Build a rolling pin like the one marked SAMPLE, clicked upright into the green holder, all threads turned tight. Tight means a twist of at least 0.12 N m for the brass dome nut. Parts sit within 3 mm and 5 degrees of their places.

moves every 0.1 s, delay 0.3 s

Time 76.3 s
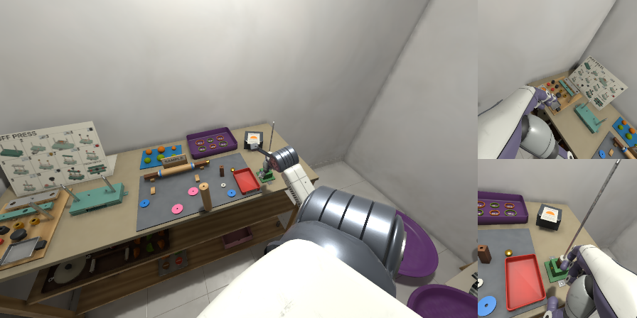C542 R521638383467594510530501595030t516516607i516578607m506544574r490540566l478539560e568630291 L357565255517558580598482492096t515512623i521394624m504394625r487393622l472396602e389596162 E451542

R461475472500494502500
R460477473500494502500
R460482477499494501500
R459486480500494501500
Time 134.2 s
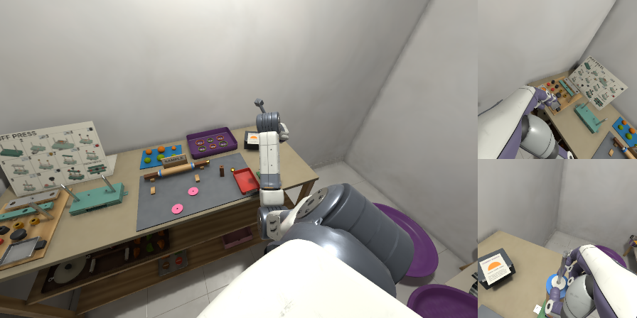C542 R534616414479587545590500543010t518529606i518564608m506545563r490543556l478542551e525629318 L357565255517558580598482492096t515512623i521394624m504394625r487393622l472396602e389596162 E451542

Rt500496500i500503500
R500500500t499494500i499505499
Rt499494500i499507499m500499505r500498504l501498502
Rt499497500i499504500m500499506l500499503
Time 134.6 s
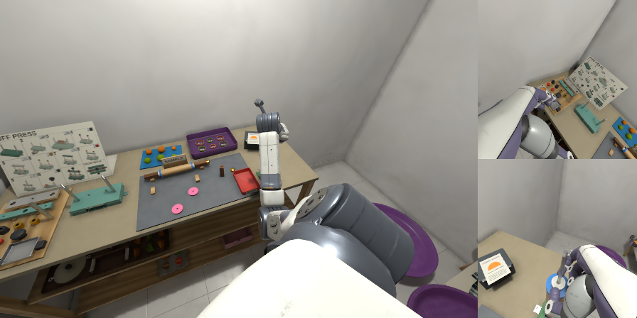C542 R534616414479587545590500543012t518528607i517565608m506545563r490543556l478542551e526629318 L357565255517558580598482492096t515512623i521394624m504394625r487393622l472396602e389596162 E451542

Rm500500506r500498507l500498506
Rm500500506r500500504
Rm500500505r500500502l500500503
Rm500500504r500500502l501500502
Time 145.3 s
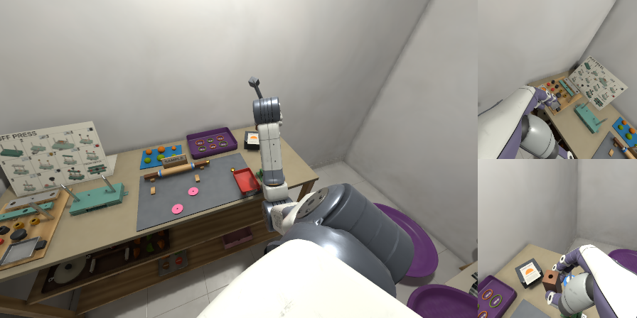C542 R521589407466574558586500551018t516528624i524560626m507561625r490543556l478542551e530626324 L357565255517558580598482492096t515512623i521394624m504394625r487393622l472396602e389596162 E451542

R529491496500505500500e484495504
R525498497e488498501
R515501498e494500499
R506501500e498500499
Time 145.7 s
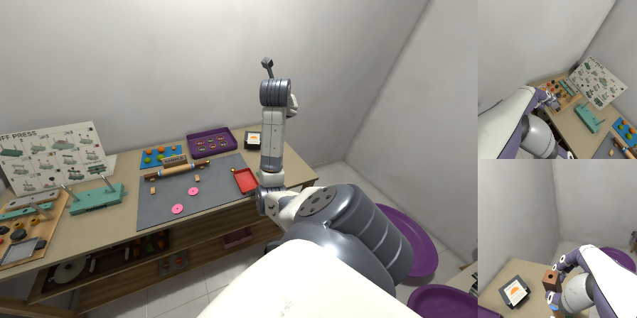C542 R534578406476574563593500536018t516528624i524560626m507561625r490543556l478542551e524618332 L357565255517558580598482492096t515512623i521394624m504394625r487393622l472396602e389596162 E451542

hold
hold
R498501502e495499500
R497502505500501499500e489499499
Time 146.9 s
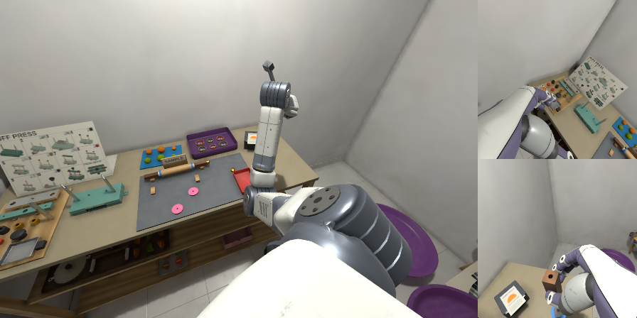C542 R536582412479574564594499533018t516528624i524560626m507561625r490543556l478542551e515618331 L357565255517558580598482492096t515512623i521394624m504394625r487393622l472396602e389596162 E451542

R500504499t501514496i499493498m499494498
R500502500
R500501500
hold
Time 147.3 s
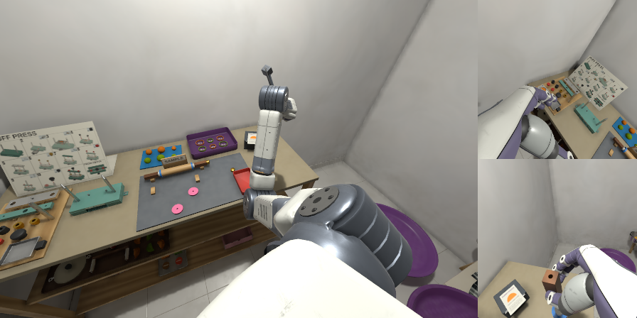C542 R536585413479574564594499533018t516528624i524560626m507561625r490543556l478542551e515620329 L357565255517558580598482492096t515512623i521394624m504394625r487393622l472396602e389596162 E451542

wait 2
R500501500
R500503500
R500504500
R500503500
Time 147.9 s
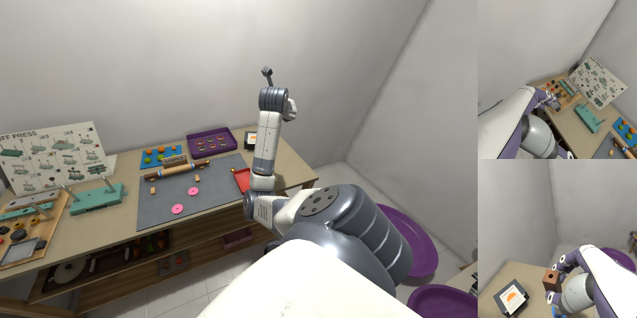C542 R536585413479574564594499533018t516529624i524561626m506561625r490543556l478542551e514620328 L357565255517558580598482492096t515512623i521394624m504394625r487393622l472396602e389596162 E451542

hold
hold
hold
hold
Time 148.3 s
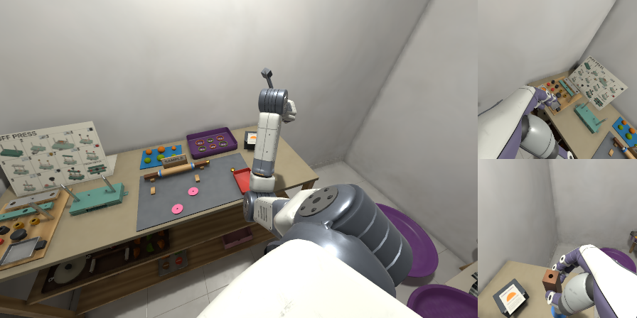C542 R536587413479574564594499533018t516529624i524561626m506561625r490543556l478542551e514621327 L357565255517558580598482492096t515512623i521394624m504394625r487393622l472396602e389596162 E451542

R500505500
R500510500
R500518500
R500525500
R500526500e504513482
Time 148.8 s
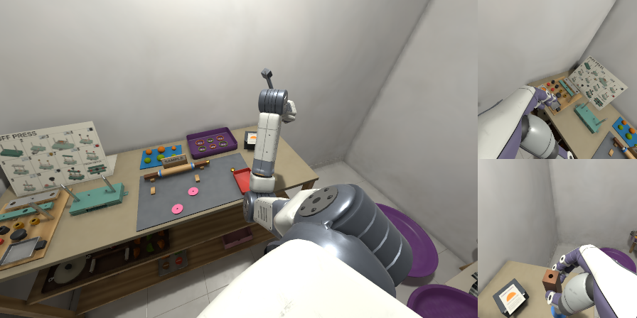C542 R536587413479574564594499533018t516529624i524561626m506561625r490543556l478542551e514621327 L357565255517558580598482492096t515512623i521394624m504394625r487393622l472396602e389596162 E451542

R500524500t500514496e505512484
R501518500500501500500e508509488
R500513500e509506492
R500508500e507504495
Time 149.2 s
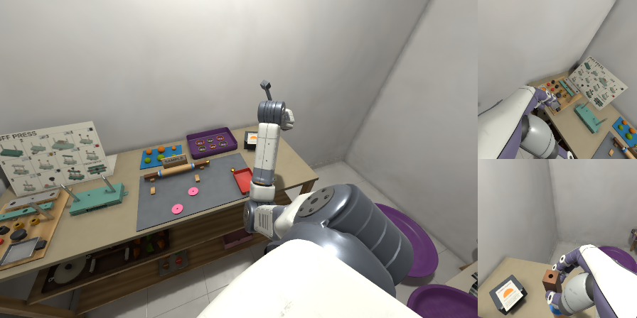C542 R535595413478574564594499534018t516529624i524561626m506561625r490543556l478542551e515626320 L357565255517558580598482492096t515512623i521394624m504394625r487393622l472396602e389596162 E451542

R500505500
hold
hold
Rt501510497i499494498m500495498
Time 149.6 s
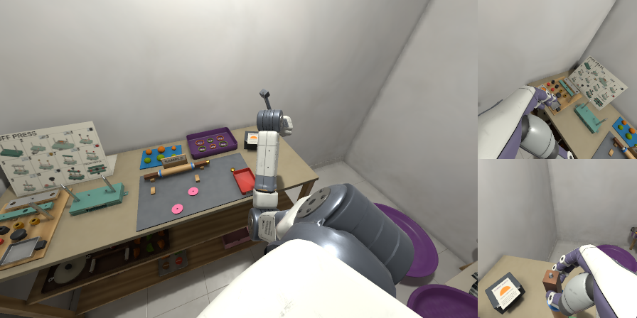C542 R536602413479574564595499533018t515529624i524561626m506561625r490543556l478542551e518629316 L357565255517558580598482492096t515512623i521394624m504394625r487393622l472396602e389596162 E451542

Rt500504499i500498499m500498499
Rt500499500i500501500m500501500
Rt500497500i500503500m500503500
Rt500495500i500505500m500505500
Rt500489500i500513500m500512500r500498503l500500503
Rt500494500i500511500m500510500r500498506l500499503
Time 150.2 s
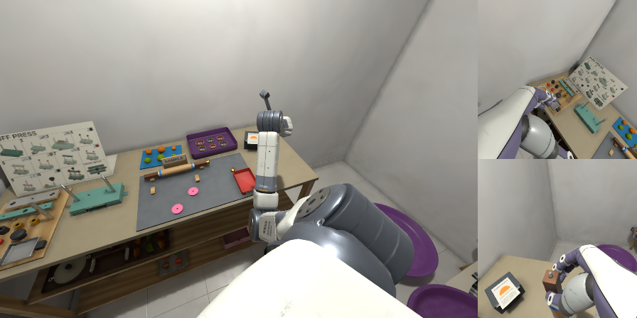C542 R536603413479574564595499533020t515527624i524562626m506562625r490543556l478542551e518629316 L357565255517558580598482492096t515512623i521394624m504394625r487393622l472396602e389596162 E451542

Rr500498506l501498506
Rr500500502l500499503
Rr500500502l500500503
Rr500500502l500500502
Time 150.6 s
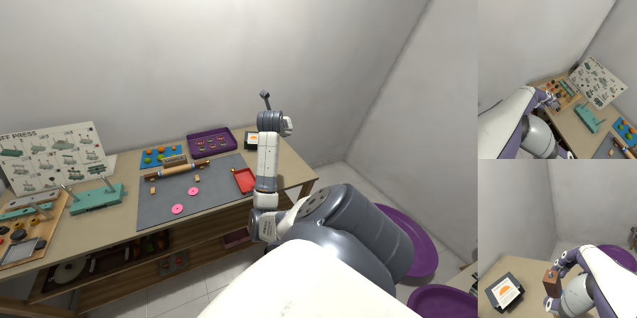C542 R536603413479574564595499533040t515519624i524574626m506574625r490541560l478541554e518629316 L357565255517558580598482492096t515512623i521394624m504394625r487393622l472396602e389596162 E451542

Ri500499500
Rr500500502
Rr500500502l501500501
hold
R500500499t500501500i500499500m500499500l500499501
R501499495
R503498490
R507496481e509505492
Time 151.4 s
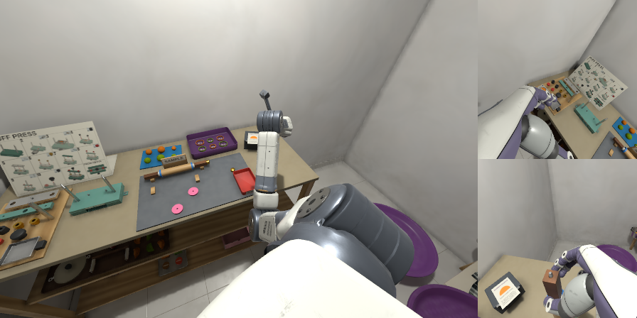C542 R536603413479574564595499533040t515519624i524574626m506574625r490541565l479540559e518629316 L357565255517558580598482492096t515512623i521394624m504394625r487393622l472396602e389596162 E451542

R508495474e521508489
R504499472499498499500e520509487
R496507475496496498500e510509484
R482519482493493495500e502508481
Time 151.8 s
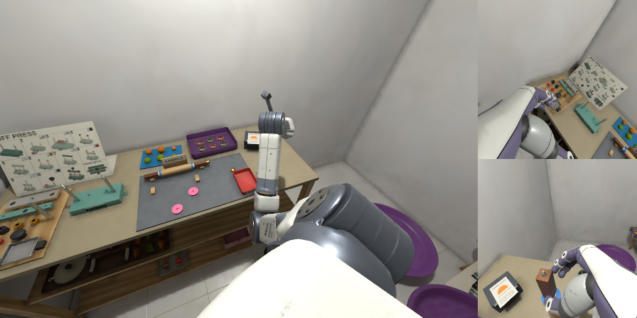C542 R537602408479574564595499533039t515520624i524573626m506573625r490541566l478539560e520630314 L357565255517558580598482492096t515512623i521394624m504394625r487393622l472396602e389596162 E451542

R471530490491490493500e500508480
R466536499490489493500e510506486
R466539505490488492500e518503494
R468540511489488491500e514500500
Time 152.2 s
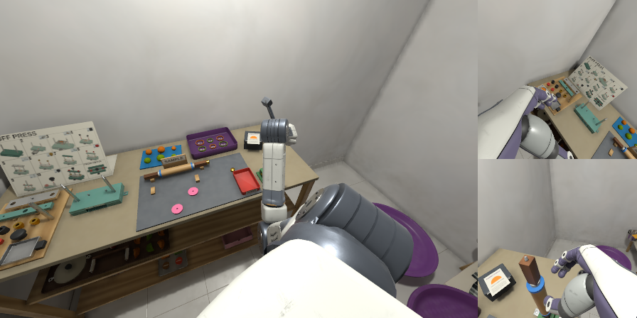C542 R535605398478578559592497538039t515520624i524573626m506573625r490541566l478539560e525634307 L357565255517558580598482492096t515512623i521394624m504394625r487393622l472396602e389596162 E451542

R470541516489488492500e503498506
R470541521489487492500e498496511
R471541523489487492500e496494515
R471541524489487491500e494492519
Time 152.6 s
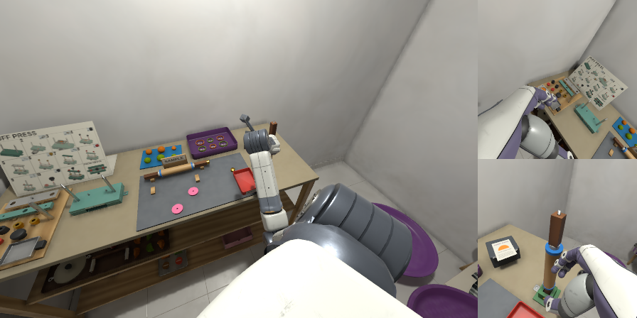C542 R521622398480588543584493554039t515520624i524573626m506573625r490541566l478539560e530636304 L357565255517558580598482492096t515512623i521394624m504394625r487393622l472396602e389596162 E451542

R472541525489487491500e492490521
R472541524489488492500e489489523
R472541524489488492500
R474537521490489493500
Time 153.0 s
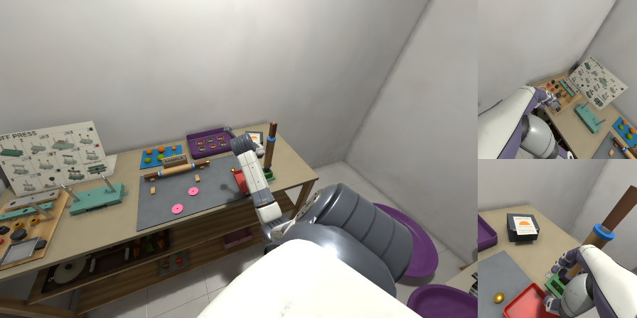C542 R510638406485595526573493568039t515520624i524573626m506573625r490541566l478539560e529633310 L357565255517558580598482492096t515512623i521394624m504394625r487393622l472396602e389596162 E451542

R477531518492490494500
R484521513495493496500
R490513508497496498500
R496505504499498499500
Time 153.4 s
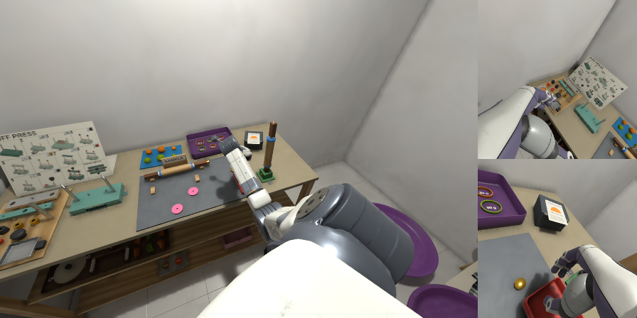C542 R497658416496600506557498582039t515520624i524573626m506573625r490541566l478539560e523628320 L357565255517558580598482492096t515512623i521394624m504394625r487393622l472396602e389596162 E451542

R498501501
hold
R500500500
R500501501
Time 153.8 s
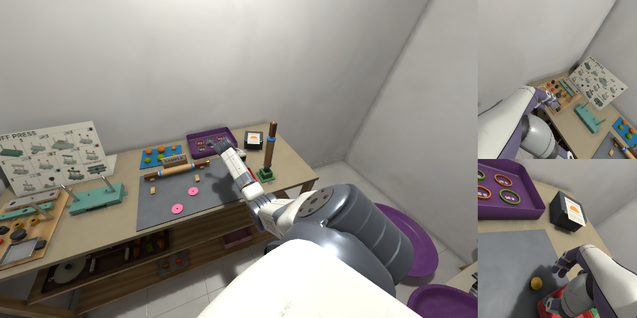C542 R492665420500600500551500586039t515520624i524573626m506573625r490541566l478539560e519624324 L357565255517558580598482492096t515512623i521394624m504394625r487393622l472396602e389596162 E451542

R498504502
R495508503
R492513505
R490517505
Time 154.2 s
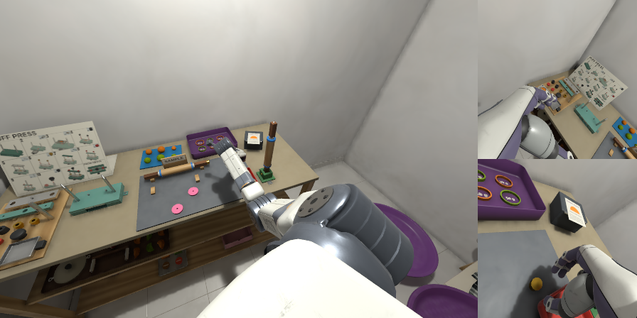C542 R492665420500600500551500586039t515520624i524573626m506573625r490541566l478539560e519624324 L357565255517558580598482492096t515512623i521394624m504394625r487393622l472396602e389596162 E451542

R493518504
R497515502
R499510501
R500507500
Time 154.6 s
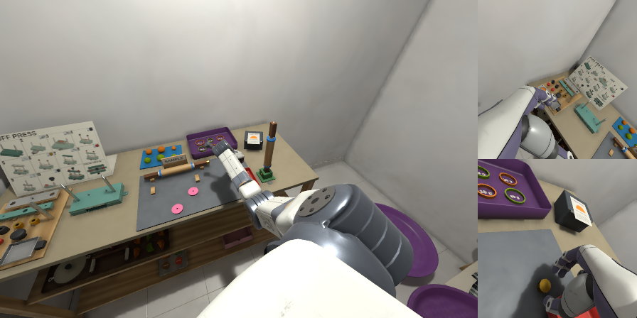C542 R489670422500600500551500586039t515520624i524573626m506573625r490541566l478539560e516622326 L357565255517558580598482492096t515512623i521394624m504394625r487393622l472396602e389596162 E451542

hold
hold
Rt500505500i500494500m500495500
hold
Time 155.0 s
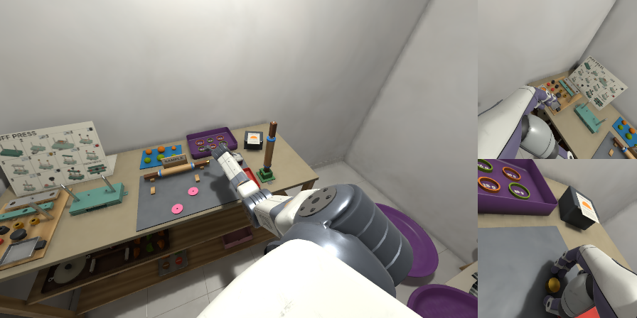C542 R488675422500600500551500586039t515520624i524573626m506573625r490541566l478539560e515622327 L357565255517558580598482492096t515512623i521394624m504394625r487393622l472396602e389596162 E451542

Ri500494500m500495500
Rt500504500i500494500m500495500
Rt500504500i500494500m500495500
Rt500504500i500494500m500495500
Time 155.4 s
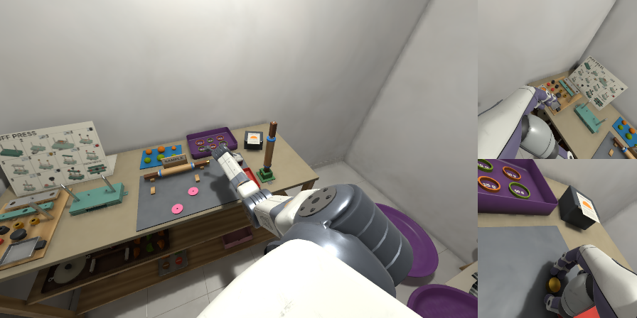C542 R489675422500600500551500586033t515522624i524570626m506571625r490541566l478539560e515622327 L357565255517558580598482492096t515512623i521394624m504394625r487393622l472396602e389596162 E451542

Rt500504500i500493500m500495500
Rt500499500i500499499m500495500
Rt500504499i499497499m500499499
Rt501510497i499496498m500498498r500500499l501501498
